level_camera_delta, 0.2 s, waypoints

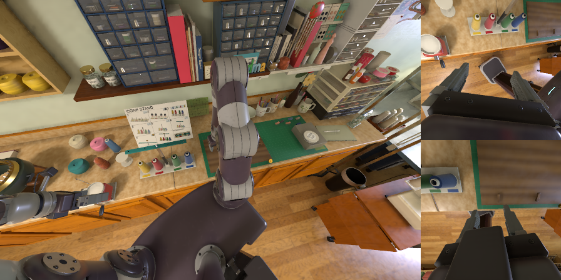R 36 698 421, -1 100 9, 92 -2 39, 55. L -434 548 119, 25 90 36, 97 -22 -12, 94. Base. Head -38 56. Camera 932, 0 83 56, 100 0 0

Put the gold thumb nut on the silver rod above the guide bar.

R544517499499526501500 L500500499500500500500 B500500500
